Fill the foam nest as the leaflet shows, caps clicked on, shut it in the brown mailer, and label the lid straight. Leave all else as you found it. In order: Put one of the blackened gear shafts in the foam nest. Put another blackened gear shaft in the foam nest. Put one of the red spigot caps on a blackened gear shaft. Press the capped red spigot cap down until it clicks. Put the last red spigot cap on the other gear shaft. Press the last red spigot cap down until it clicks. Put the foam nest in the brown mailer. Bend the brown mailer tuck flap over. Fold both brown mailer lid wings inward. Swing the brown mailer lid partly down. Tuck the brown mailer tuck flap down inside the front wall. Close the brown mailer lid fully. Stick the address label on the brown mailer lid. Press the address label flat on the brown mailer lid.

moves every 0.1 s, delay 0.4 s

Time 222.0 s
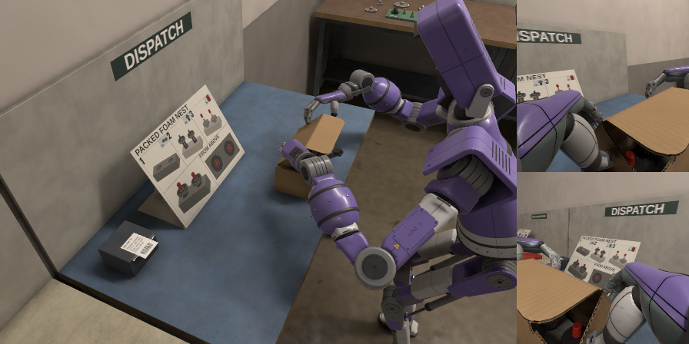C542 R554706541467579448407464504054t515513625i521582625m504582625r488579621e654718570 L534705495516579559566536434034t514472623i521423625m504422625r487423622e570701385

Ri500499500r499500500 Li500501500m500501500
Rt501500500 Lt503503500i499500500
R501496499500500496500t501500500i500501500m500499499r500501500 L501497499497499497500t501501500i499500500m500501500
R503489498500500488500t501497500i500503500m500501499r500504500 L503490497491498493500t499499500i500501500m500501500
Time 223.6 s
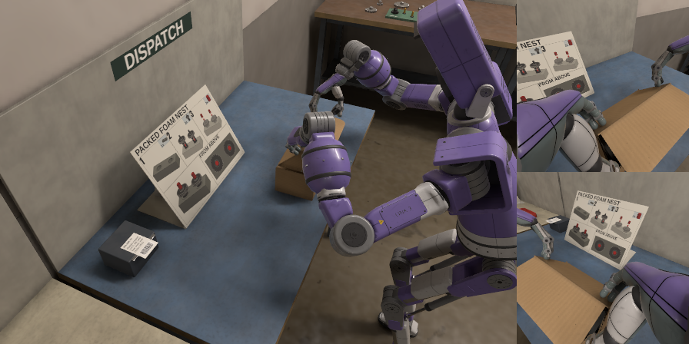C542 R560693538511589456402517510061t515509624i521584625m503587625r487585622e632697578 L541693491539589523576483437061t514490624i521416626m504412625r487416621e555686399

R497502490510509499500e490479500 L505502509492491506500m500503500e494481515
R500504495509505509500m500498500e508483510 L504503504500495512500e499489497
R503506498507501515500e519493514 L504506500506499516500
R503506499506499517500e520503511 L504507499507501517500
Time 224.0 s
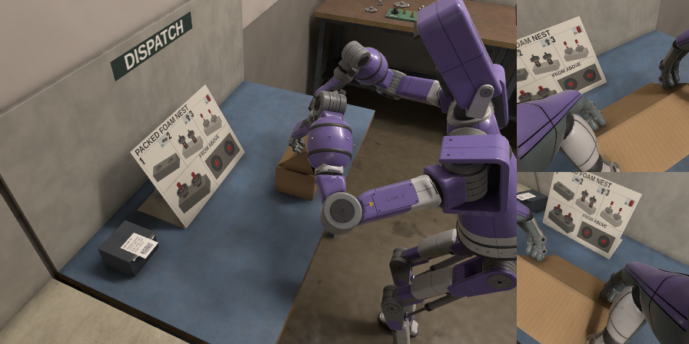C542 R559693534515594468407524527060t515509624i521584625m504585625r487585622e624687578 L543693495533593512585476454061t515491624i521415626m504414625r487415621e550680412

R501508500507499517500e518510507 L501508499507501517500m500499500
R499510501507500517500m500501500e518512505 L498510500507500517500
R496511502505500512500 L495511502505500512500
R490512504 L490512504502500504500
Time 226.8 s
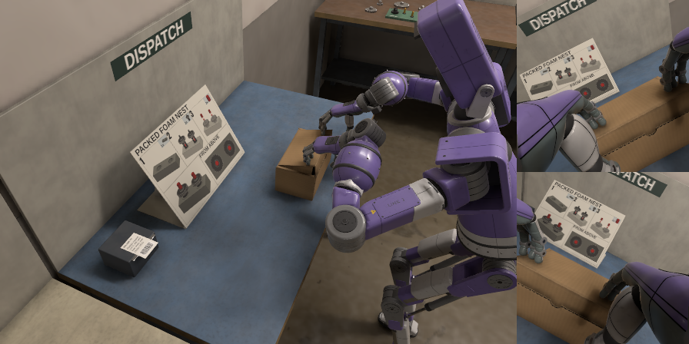C542 R566708528484598488408489538063t515508625i521583626m505589625r487586622e637691584 L552708493497598520592511462060t515490624i521416626m504412626r487415621e553687406

Lm500501500
Rm500499500
Rm500498500 L500500500m500502500
hold
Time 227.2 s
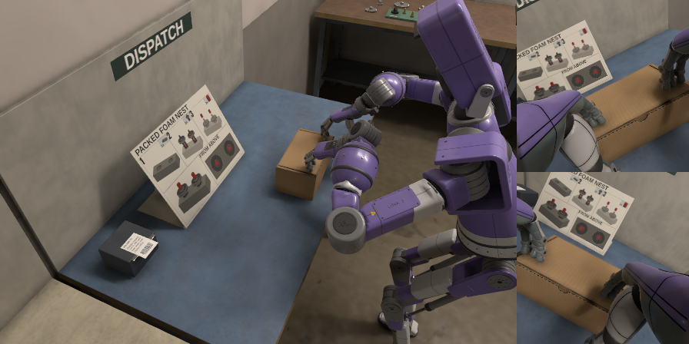C542 R569713527494599484407500538067t515506625i521586626m505591625r487588622e637691583 L555713492507598516593500462069t515494624i521412626m504408626r487412621e554689406

R500495501 L500494500500501500500
R500486501 L500484500499502500500
R499479501500496498500i500502500r500501500 L492480504497505500500m500501500
R497477503501490493500 L479484511494510500500m500502500
R492477511502486492500 L476488510491515503500
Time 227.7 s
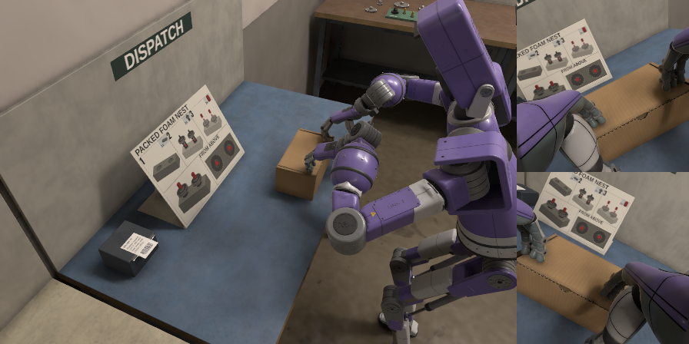C542 R569713527493598484407500538067t515506625i521586626m505589625r487588622e638692583 L554713492507598516593500462069t515494624i521412626m504409626r487412621e554689405

R487479523504485495500 L482488500491519508500
R489486527508487500500 L491489494494516508500
R494497521511491505500 L498495495498507504500
R497503514510495505500
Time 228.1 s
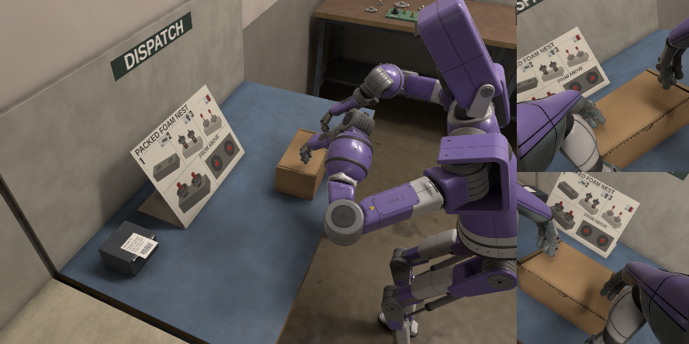C542 R568704529501599485404506529067t515506625i521588626m505589625r487589622e635687584 L549706495508599509588497452068t515494624i521412626m504411626r487412621e552685408

R498503506505498503500 L500500500500500500500
R499501502
hold
hold
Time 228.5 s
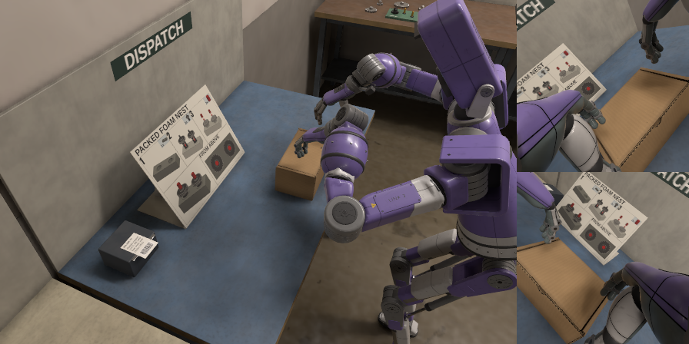C542 R564700539502600498401502513067t515506625i521588626m505589625r487589622e636682586 L545703493500600500578500437068t515494624i521412626m504411626r487412621e551680407

B500501500
B501506499
B503512498
B504518497
B505523496
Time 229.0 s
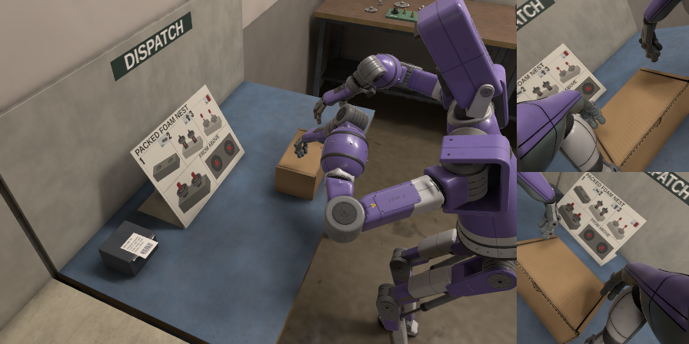C542 R564701540500600500401500512067t515506625i521588626m505589625r487589622e637682586 L545703493500600500578500437068t515494624i521412626m504412626r487412621e551680407

B506527495
R500500499 B507530494
B508533494
B508535494
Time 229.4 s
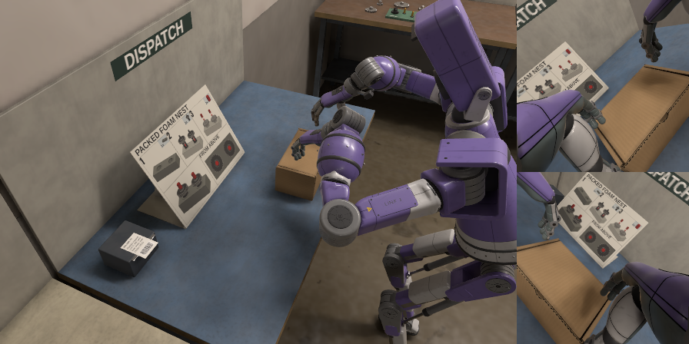C542 R562701537500600500401500512067t515506625i521588626m505589625r487589622e635682583 L543703490500600500577500437068t515494624i521412626m504412626r487412621e548680404

B508534494
L500500500 B508533493
B507532494
B506529495
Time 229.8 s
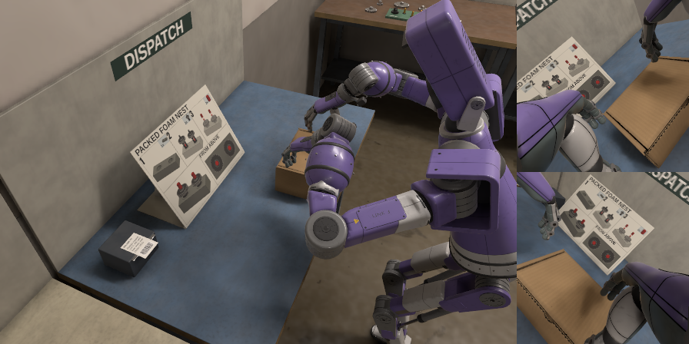C542 R554701526500600500401500514067t515506625i521588626m505589625r487589622e629682572 L534703480500600500576500435068t515494624i521412626m504412626r487412621e539680395

B506526495
B505520496
B503515497
B502509498
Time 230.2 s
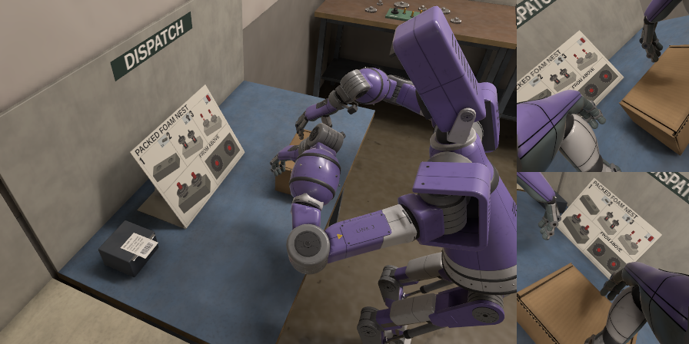C542 R547701517500600500401500516067t515506625i521588626m505589625r487589622e622682561 L526703471500600500575500434068t515494624i521412626m504412626r487412621e528680385

hold
hold
hold
hold
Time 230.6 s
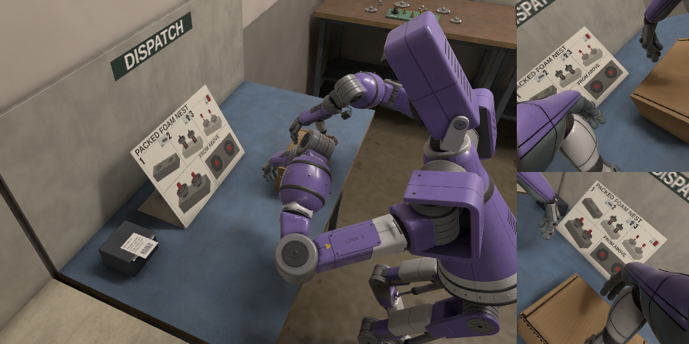C542 R541701510500600500402500517067t515506625i521588626m505589625r487589622e617682553 L520703465500600500574500433068t515494624i521412626m504412626r487412621e522680379

hold
hold
hold
hold
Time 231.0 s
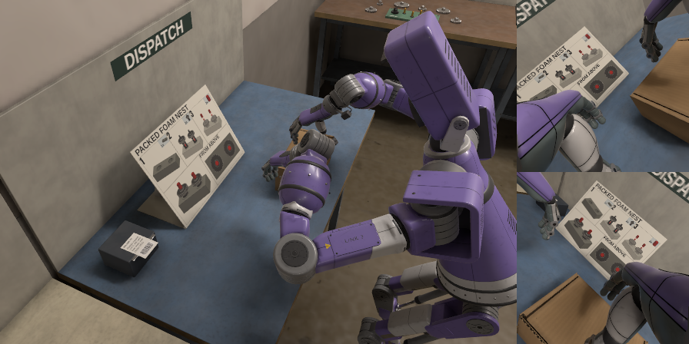C542 R541701511500600500402500517067t515506625i521588626m505589625r487589622e617682553 L520703465500600500574500433068t515494624i521412626m504412626r487412621e521680379

Lt500501500i500498500m500501500
Lt500505500i498494500m500513496r500506499
Lt500511500i496488499m501535480r500524491
Lt500515499i495486498m502540462r502543470
Lt500513499i496489498m502529459r503538454
Lr503522457
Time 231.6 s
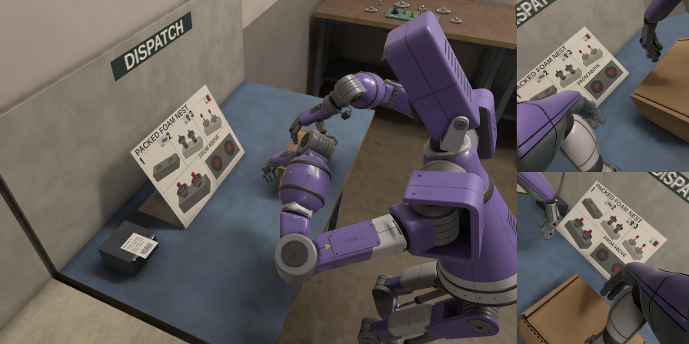C542 R541701510500600500402500517067t515506625i521588626m505589625r487589622e617682553 L520703465500600500574500433068t515494624i521412626m504412626r487412621e521680378

Lr501506475
Lm500501494
Lm500500495r500500497
hold
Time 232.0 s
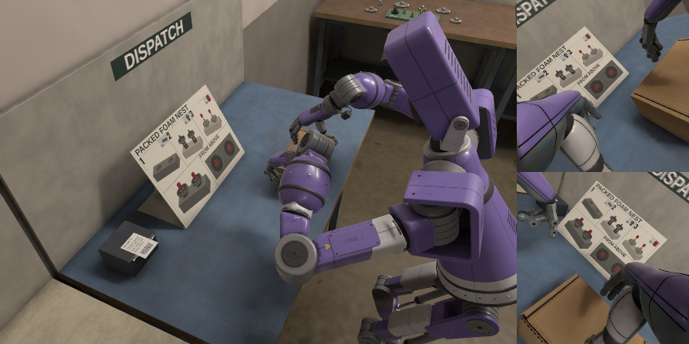C542 R541701510500600500402500517067t515506625i521588626m505589625r487589622e617682553 L520703465500600500574500433070t515510624i516397624m506454589r489454592e521680378

hold
hold
hold
hold
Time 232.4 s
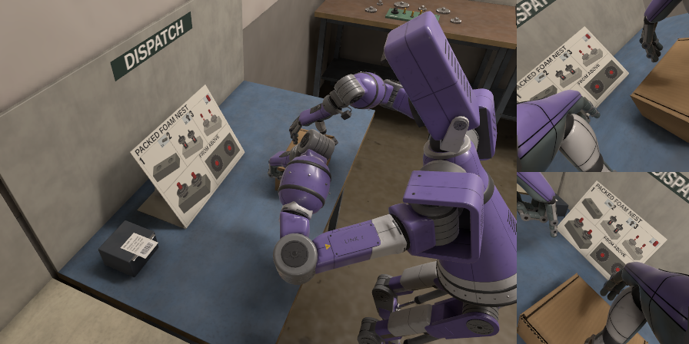C542 R541701510500600500402500517067t515506625i521588626m505589625r487589622e617682553 L520703465500600500574500433071t515512623i515395624m506457576r490460567e521680378

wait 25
L488507497497514515500t500491502i500509502
L474515492493527529500t500485502i500515502
L465518487491529533500t500484501i500516501
L460519483490528533500t500489500i500512500
L457520480488526532500t500490500i500511500
L457518478487522531500t500488500i500512500
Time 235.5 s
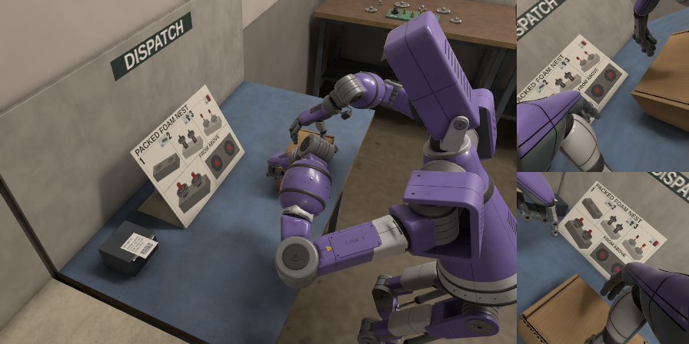C542 R541701511500600500402500517067t515506625i521588626m505589625r487589622e617682553 L517704464491600499568505427069t515511623i515397624m506457574r490460566e522681376

L458516475487520530500t500488500i500511500
L458515473486519530500t500490500i500512500e516492471
L457514471484519530500t500491500i500510500
L458511470482518529500t500491500i500506500
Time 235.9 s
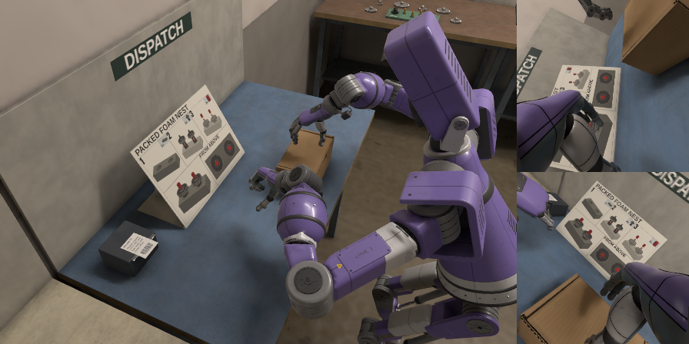C542 R541701510500600500402500517067t515506625i521588626m505589625r487589622e617682553 L496712456439579498521513403039t515492625i515417626m506457574r490460566e527681361

L459510468480517529500t500498499i500505499
L459509466479516530500t501486496i502517495m500500498r500500498
L459507464476517530500t500497500i499501500m500499500r500500499
L460505464473517529500t501489498i501508498m500500499r500500499
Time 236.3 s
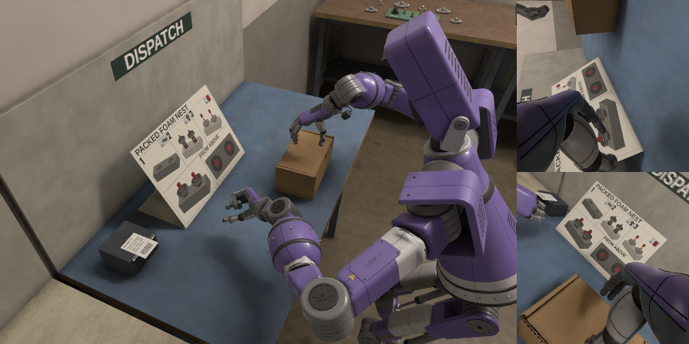C542 R541701510500600500402500517067t515506625i521588626m505589625r487589622e617682553 L476717444411545505490492401020t515479625i516431626m506457574r490460566e534679348

L460504463469518529500t499505502i498492502m500500501r500500501
L464504467467519526500t499504501m500500501
L466503471465521523500t499505501
L471503477463521520500e485478515
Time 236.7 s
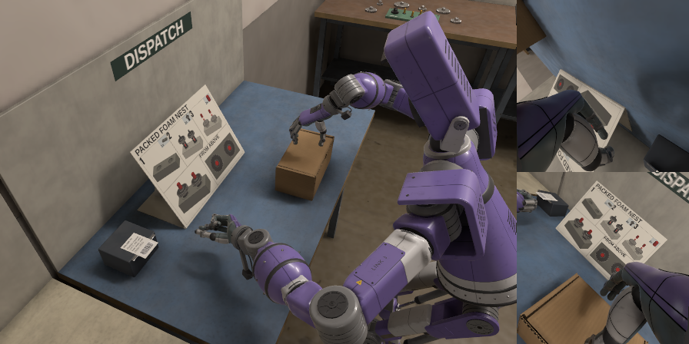C542 R541701510500600500402500517067t515506625i521588626m505589625r487589622e617682553 L460719432402511519479457412005t516469623i517442623m506457573r490460565e538677343

L474506484462523516500
L477509491463522511500i500499500
L485505497476513505500
L495501500492504501500
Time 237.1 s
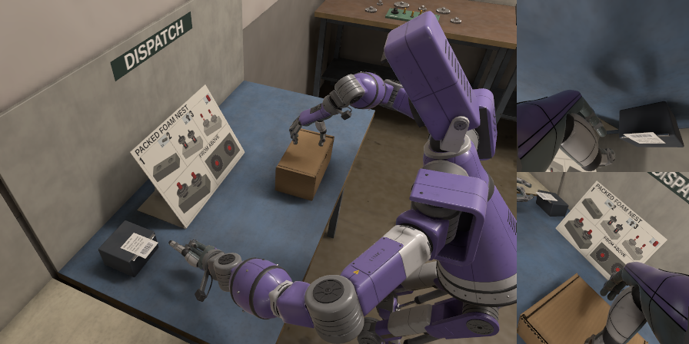C542 R541701510500600500402500517067t515506625i521588626m505589625r487589622e617682553 L443720417416489553486410458012t515472624i515435625m506456574r490460566e536670344

L500500500499500500500
hold
hold
hold
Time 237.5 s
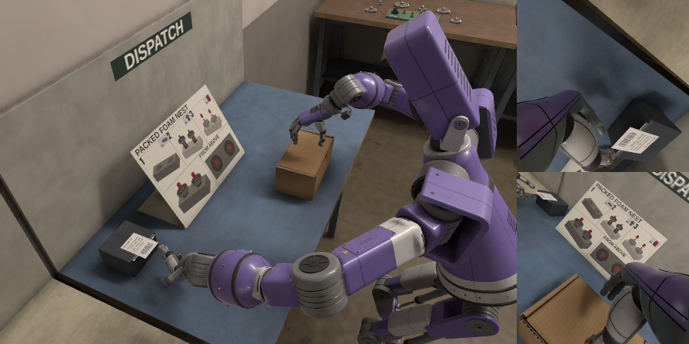C542 R541701511500600500402500517067t515506625i521588626m505589625r487589622e617682553 L436723414433506574494400503012t515472624i515434625m506456574r490460566e529664353

L500500501
L500500502
L501500502
hold
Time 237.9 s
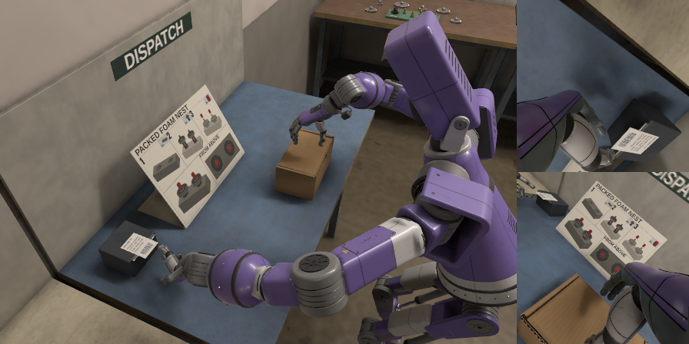C542 R541701510500600500402500517067t515506625i521588626m505589625r487589622e617682553 L436723414433506574494400503012t515472624i515434625m506456574r490460566e529664353

L500500500
hold
hold
L492503501500501500500
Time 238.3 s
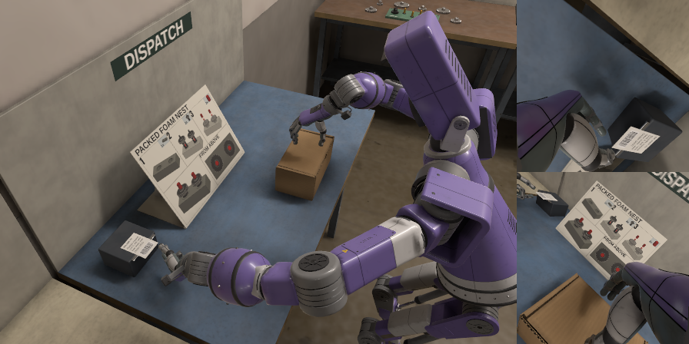C542 R541701510500600500402500517067t515506625i521588626m505589625r487589622e617682553 L436723414433506574494400503012t515472624i515434625m506456574r490460566e529664353

L485507503
L484507504
L485504505
L487501505
L488500505500500500500
L492500503
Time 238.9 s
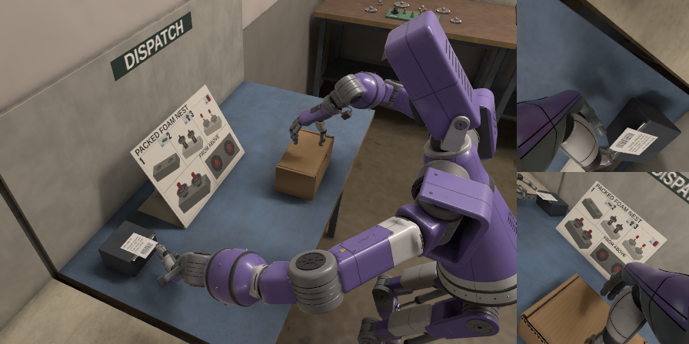C542 R541701510500600500402500517067t515506625i521588626m505589625r487589622e617682553 L434724415434506575494400503012t515472624i515434625m506456574r490460566e527666356

hold
hold
Lt500498500i500502500
Lt500496500i500504500
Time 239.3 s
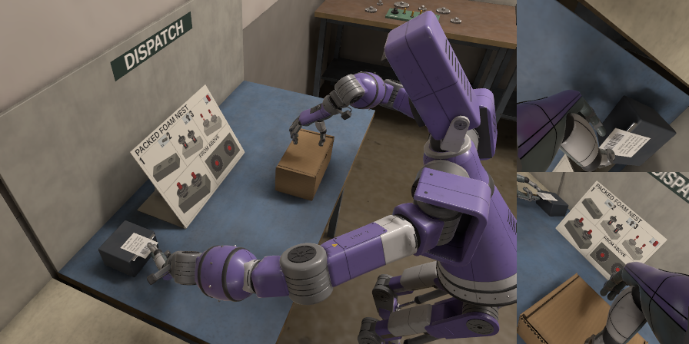C542 R541701510500600500402500517067t515506625i521588626m505589625r487589622e617682553 L427725417434506575494400503012t515472624i515434625m506456574r490460566e524670364

hold
Lt500496500i500504500
Lt500497500i500504500
Lt500497500i500504500
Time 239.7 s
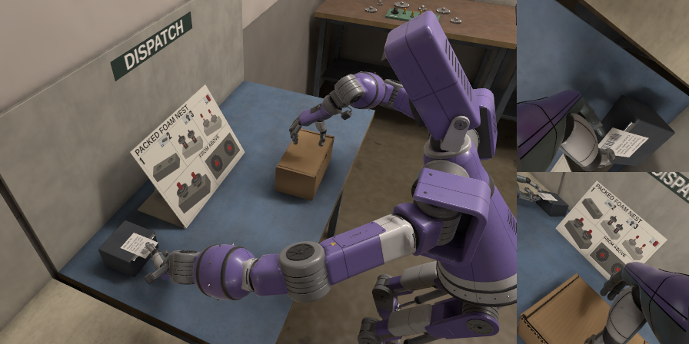C542 R541701510500600500402500517067t515506625i521588626m505589625r487589622e617682553 L426725417434506575494400503012t515472624i515434625m506456574r490460566e524670364

Lt500497500i501505500
Lt500497500i501505500
Lt500497500i501505500
Lt500496500i500505500
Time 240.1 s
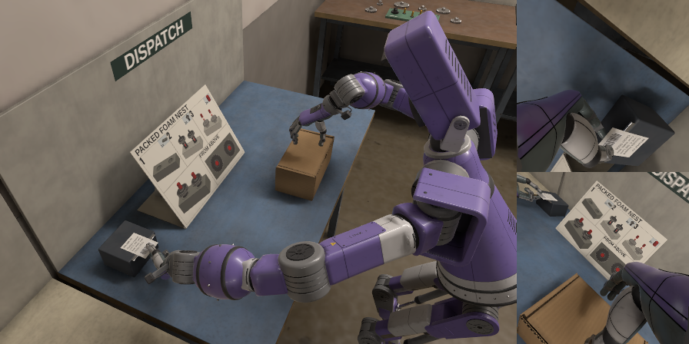C542 R541701510500600500402500517067t515506625i521588626m505589625r487589622e617682553 L426725417434506575494400503005t515467624i515439625m506456574r490460566e524670364

Li500505500
Lt500496500
Lt500498500
Lt500497499i501505499m500500499
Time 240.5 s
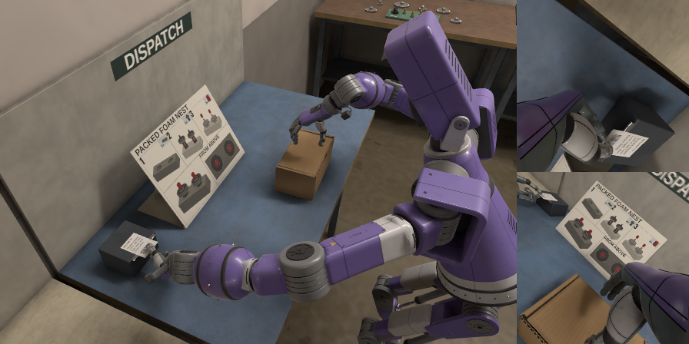C542 R541701510500600500402500517067t515506625i521588626m505589625r487589622e617682553 L426725417434506575494400503000t515463624i517445626m506456574r490460566e524670364

Lt501492497i502508497m500500497r500500497
Lt501489496i502511496
Lm500500497r500500497
Lm500500497r500500497
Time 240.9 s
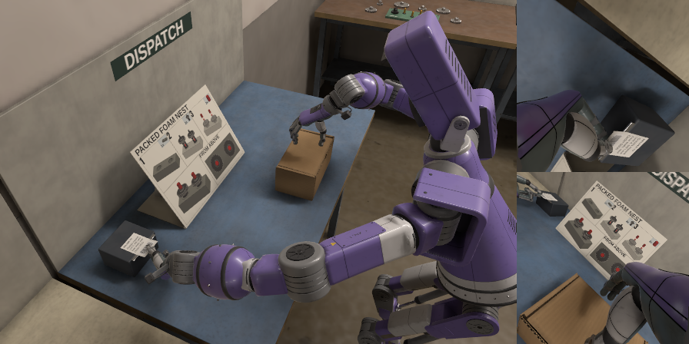C542 R541701510500600500402500517067t515506625i521588626m505589625r487589622e617682553 L426725417434506575494400503000t515462625i517449626m506456574r490460566e524670364

Lt501490496i502511495m500500497r500500497
L500500499i502511496m500500497r500500497
hold
L500499498m500500497r500499497
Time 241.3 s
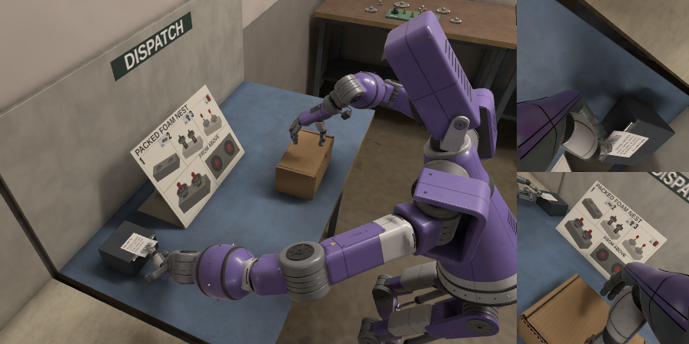C542 R541701510500600500402500517067t515506625i521588626m505589625r487589622e617682553 L426726417434506575494400503000t515460624i517449625m506456571r490460563e524670364

hold
Lm500500497r500499498
hold
R505498508 L500497499m500499498r500499499
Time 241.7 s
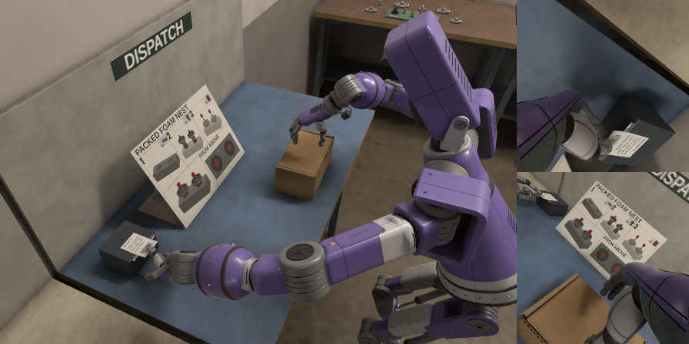C542 R541701510500600500402500517067t515506625i521588626m505589625r487589622e617682553 L426726417434506575494400503000t516460624i518449626m506456568r490460560e524670364

R513496522499500498500 L500491499
R520494533 L502484500
R522494538499501499500 L503481499
R522494539499501499500 L508482502501501500500
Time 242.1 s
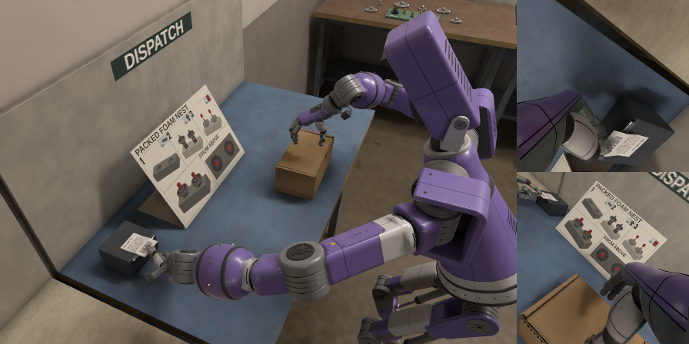C542 R541701511500600500402500517067t515506625i521588626m505589625r487589622e617682553 L426725417434506575494400503000t515460624i518450625m506456564r490459557e524670364

R522494540500501499500 L516485508502503499500
R521493540500502500500 L526490516503503498500t502489497r500499499
R520493541500502500500 L536494525503503498500
R518494538501502501500 L542497530502503498500
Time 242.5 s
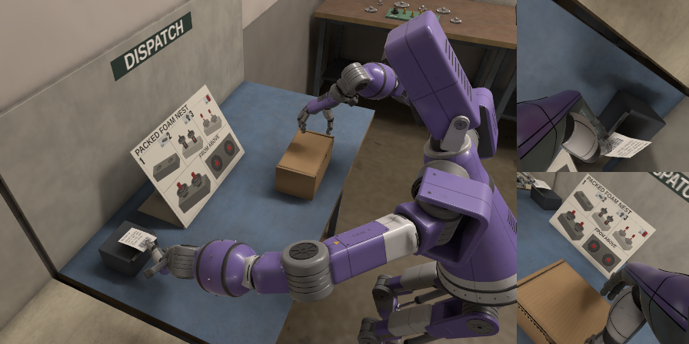C542 R550698525502600499402502518067t515506625i521588626m505589625r487589622e631679556 L427718417434506575494400503000t515461624i518450625m506455563r490458556e525666362

R514497533501504502500 L543498531501503497500e505485492
R509500523501504502500 L543498532500503497500e503484496
R504500509 L542498533500502498500e501480504
L540497533500501498500e498477510
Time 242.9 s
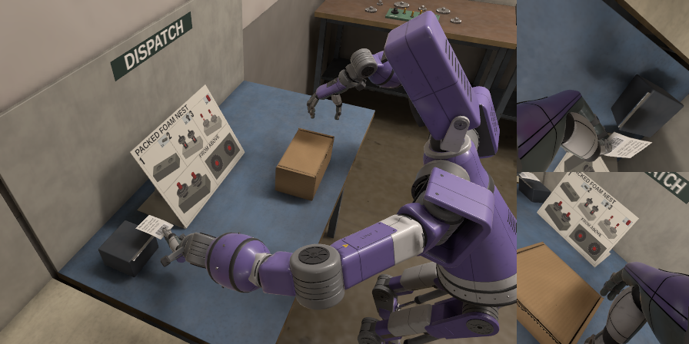C542 R559695543502600499402502520067t515506625i521588626m505589625r487589622e648674557 L440714425437505578492400499000t515460624i518450625m506455563r490457556e528660355

R500501500 L538498530500501497500e498483509
L535497528500501497500e499498502
L537498529500501497500t503489496e498516497
L540497531499501497500e496523498
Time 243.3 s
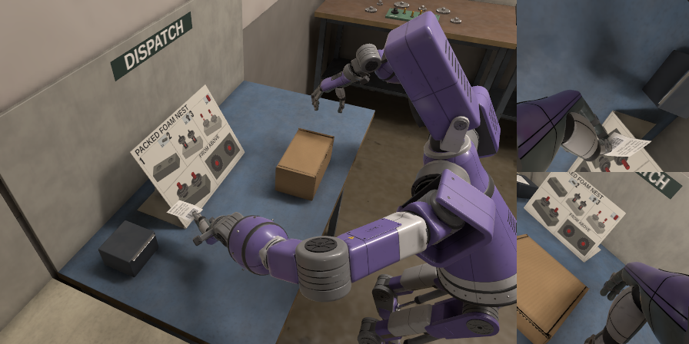C542 R562695551500600500403500524067t515506625i521588626m505589625r487589622e656670556 L459714440440506580488401499000t515460624i518450625m506455563r490457556e530652354

Re500499500 L540495533499501497500e494517506
L540494534499501497500e491507515
L542493536499501496500e489500522
L541495534498500496500e488498528
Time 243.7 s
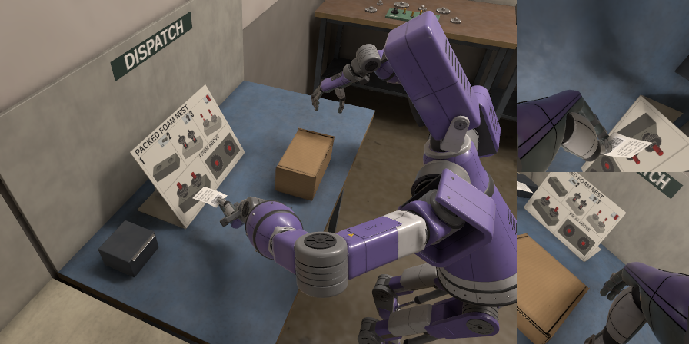C542 R562695551500600500403500524067t515506625i521588626m505589625r487589622e656670556 L473713451441509580484401500000t515460624i518450625m506455563r490457556e529651355

L540493534498500496500e488494533
L542494535498500496500e488493540
L542493536498500496500e489493542
L540491535497500495500e493490547
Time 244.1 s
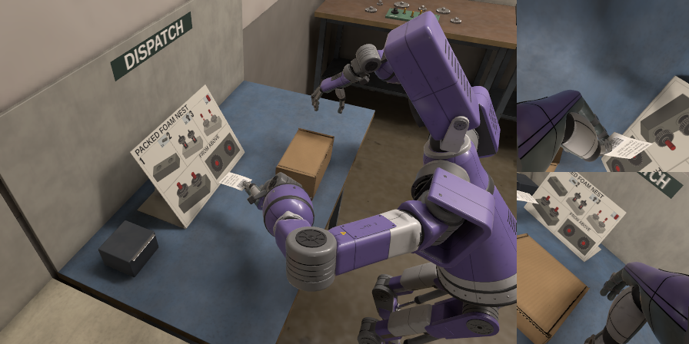C542 R562695551500600500403500524067t515506625i521588626m505589625r487589622e656670556 L494710468443514581479402502000t516460624i518450625m506455563r490457556e525655361

L539489534496500495500e496486548
L539491535496499494500e499487551
L540491536495499493500e502489553
L540487536495498493500t504489496e509484552
